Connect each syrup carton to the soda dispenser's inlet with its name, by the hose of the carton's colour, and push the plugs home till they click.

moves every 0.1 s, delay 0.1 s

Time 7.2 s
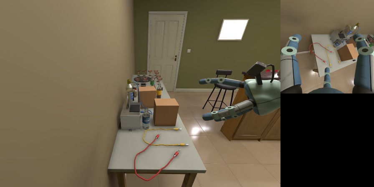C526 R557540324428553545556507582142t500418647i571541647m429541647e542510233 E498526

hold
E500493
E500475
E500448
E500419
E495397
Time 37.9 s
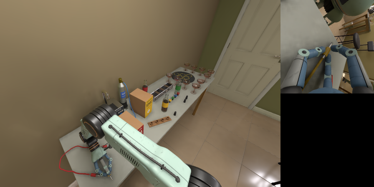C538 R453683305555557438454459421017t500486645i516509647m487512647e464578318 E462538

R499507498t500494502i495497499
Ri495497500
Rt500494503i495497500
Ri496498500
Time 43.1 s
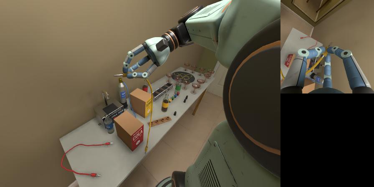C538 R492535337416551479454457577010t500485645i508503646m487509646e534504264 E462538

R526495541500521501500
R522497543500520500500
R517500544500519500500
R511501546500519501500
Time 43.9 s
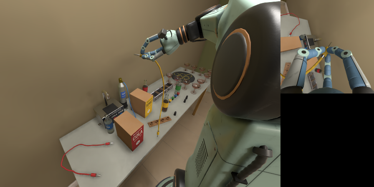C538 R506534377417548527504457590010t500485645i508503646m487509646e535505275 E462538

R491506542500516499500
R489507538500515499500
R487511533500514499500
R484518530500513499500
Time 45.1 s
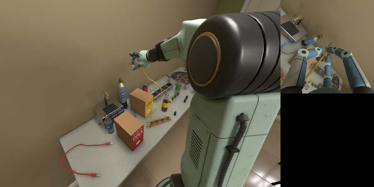C538 R491562411442552562545457578010t500485645i508503646m487509646e534507288 E462538

hold
Ri499500499
R500500500m504494497
hold
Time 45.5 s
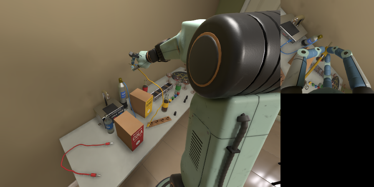C538 R491562411442552562545457578010t500484645i508503645m487508646e534507288 E462538

hold
hold
hold
hold
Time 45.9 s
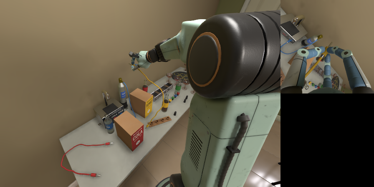C538 R491562411442552562545457578011t500484645i508503645m487508646e534507288 E462538

hold
hold
hold
R502506498499501500500
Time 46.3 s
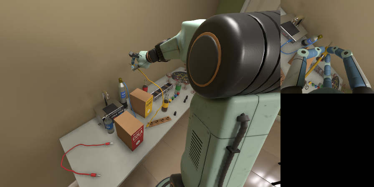C538 R491562411442552562545457578011t500484645i508503645m487508646e534507288 E462538

R505514496
R509526492499502499500
R513538489499504499500
R515544487499504499500
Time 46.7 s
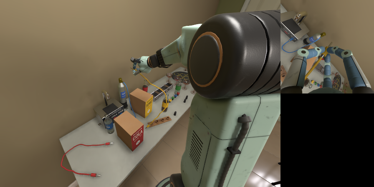C538 R495573408444554563548458577011t500484645i508503645m487508646e534507287 E462538

R515548487499504499500i499500500m504495497
R516549487499504499500
R517550486499504499500
R516549486499504499500t500504498
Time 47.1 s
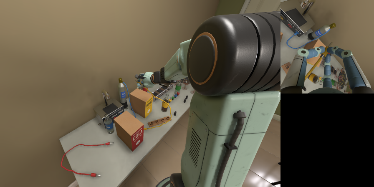C538 R502592402448555565551458575011t500484645i508503645m487509646e534507289 E462538

R516549486499504499500
R517549486499505499500
R518548487499504499500
R521547490499500499500
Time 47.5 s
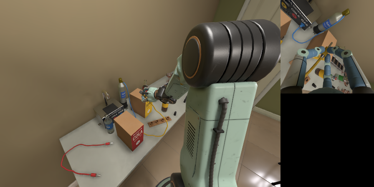C538 R510617395453557568556459572011t500484645i508503645m487508646e535511301 E462538

R527546494499496499500
R531543499499494499500
R533543503499494499500t500506498i498499500m506495497
R528543509500493499500t500505498i499500500m504495497
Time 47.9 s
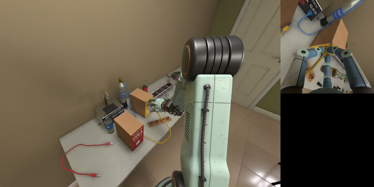C538 R521634394450558564550459576011t500484645i508503645m487508645e541518315 E462538

R522547514500493499500
R519548518499493499500
R517547518499493499500i499499499m505495497
R517545517500493500500t500506498m506494497
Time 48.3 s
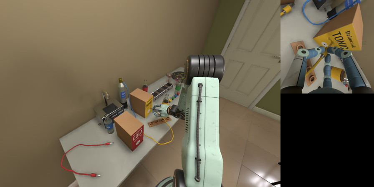C538 R531655400443559558541459582010t500484645i508503646m487509645e552534333 E462538

R515540515500494500500t499507497i498498499m507493496
R511529511499496499500
R506517507500498499500
R503507503t500505497m505494497
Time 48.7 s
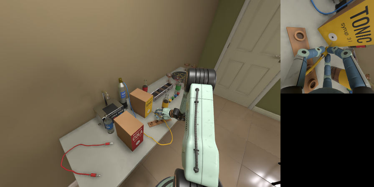C538 R536670406439559552534460585010t500485645i508503646m487509645e560551344 E462538

R501503500500500500500t500504498i499500500m504495498
R500500500
hold
Rm504495497
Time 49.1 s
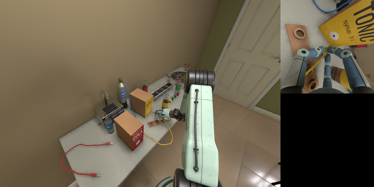C538 R537671406439559552534460585010t500485645i508503646m487509646e561553346 E462538

hold
hold
R496501501501499501500
R491502502
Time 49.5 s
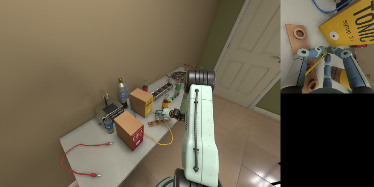C538 R536671406438559552534459585010t500484645i508503646m487509646e561553346 E462538

R489503504501499502500
R488503505501499502500
R490502506501499501500
R492500505
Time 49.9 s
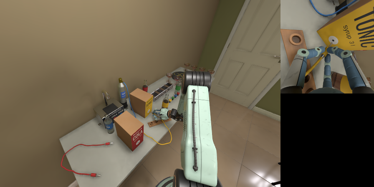C538 R531673408436557552533459585010t500484645i508503646m487509646e559555347 E462538

R493499505
R493500505
R495500504
R497500503
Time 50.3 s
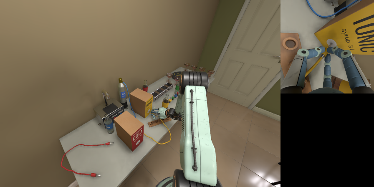C538 R528673410436556552533459585010t500484645i508503646m487509646e556556348 E462538

hold
R499500501
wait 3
R499500501t499508496i495496497m509492495
R497500502t499514492i489493492m515489490
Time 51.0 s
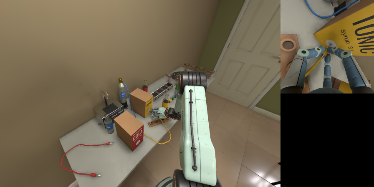C538 R528673411436556552533459585010t500484645i508503646m487509645e556556349 E462538

R495500504t499515492i488492492m517488489
R494500505t499516491i487492491m518488488
R492500506t499517490i485491489m520487486
R491501506t499519489i483490488m522485484
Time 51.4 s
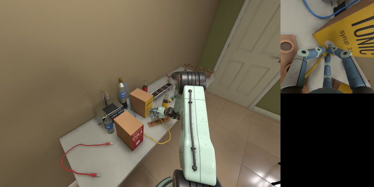C538 R526672412436556552533459585008t500486644i507502645m488508645e554556349 E462538

R492501506t499520488i482489487m523484483
R491501507t499520488i484489488
R490501507t499520488
R490501507t500517491i479489482m524486483
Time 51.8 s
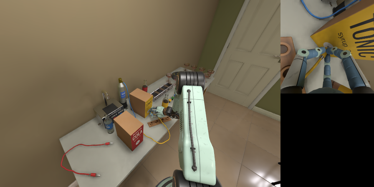C538 R524672414436556552533459585006t500486644i505502644m487507645e553556350 E462538

hold
R492502506
Ri480489484
Ri481490485
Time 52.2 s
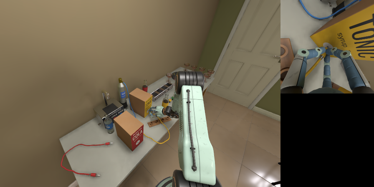C538 R523672415436556552533459585005t500486644i503501642m487507645e552556350 E462538

hold
hold
R499501500t500509496i490494494m513492493
R499500500t500500499i499500500m500499500
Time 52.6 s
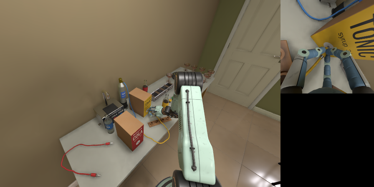C538 R522672415436556553533458585005t500486644i503502642m487507645e552557350 E462538

Rt500498500i502501500m498501500
R500501500500500500500t500496500i504502500m497502500
R504505498503499503500m498501499
R507508495505499506500
R506507495505499507500
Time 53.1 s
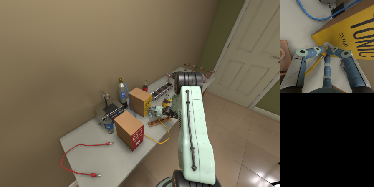C538 R523673415435554553533458584012t500482645i506503643m484509645e553558350 E462538

R502504498505499507500t500502500m500499500
Ri496498498
R500501499501500501500i495498497
Ri494497497
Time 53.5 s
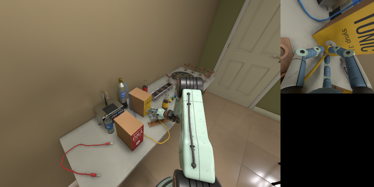C538 R524674414430544555536455582016t500483645i511506645m484509645e557564352 E462538

R500500500i494496496
Ri494496496
Ri493496496
Rt500496502i502501501m498502502
Rt500498502i506503502m500501502
Rt500502501i504502502m502499501
Rm504498500
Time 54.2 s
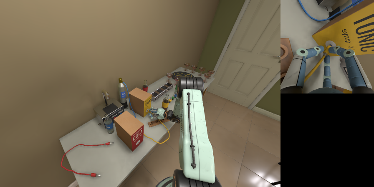C538 R524674414430544556536455582019t500481646i512507645m482510646e557564352 E462538

Rt500505500i502501501m505497500
Rt500504500m504498500
Rt500502499i497498499m504498498
Rt500508495i489494494m511494493
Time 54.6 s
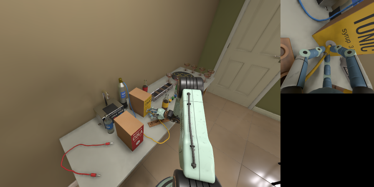C538 R524674414430544556536455582016t500485647i515509646m486508647e557564352 E462538

Rt500512493i483490490m517490489
Rt500513493i485491491m517489489
Rt500514492i484491490m519488488
hold
Rm518488488
R500500500
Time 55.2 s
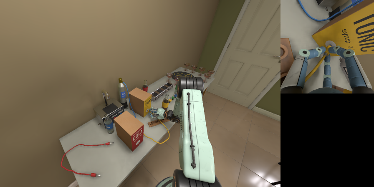C538 R524674414430544556537455581011t500486645i511506645m488508646e557564352 E462538

R500500500500500500500
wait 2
R500501502489500509500
R499501503477500518500
R499501503473499521500t500516491i482490488m520486485
R500502503473499521500t500519489i480489486m523485483
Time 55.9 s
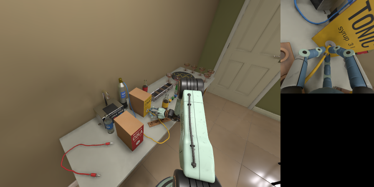C538 R524674414424542549542475587011t500486645i511506644m488507646e559567353 E462538

R500503502472499521500t500521488i477487484m525483481
R499503502476499518500
R498501501495500503500m524483481
R497500499516500487500
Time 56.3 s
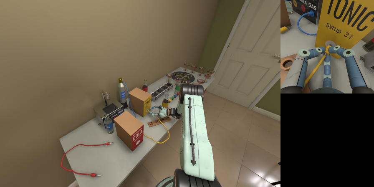C538 R524674415412533533542522588010t500486645i511506644m488507645e563577355 E462538

R496499498525500480500
R496500499527500478500
R496501500528500478500
R496501500527500478500
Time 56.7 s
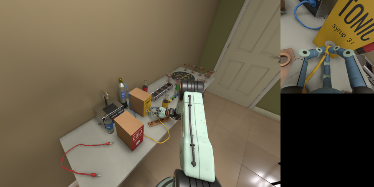C538 R524674415421541546543483589010t500486645i510506644m487507645e559569353 E462538

R496501499527501477500
R496501499527501478500
R497501500527500478500
R497501500523500481500
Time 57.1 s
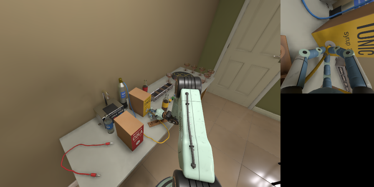C538 R523674414437541565527433569010t500486645i510506644m487506645e553564353 E462538

R499501501504501496500
R500500502484500512500
R500500503475500519500
R501501503475500519500
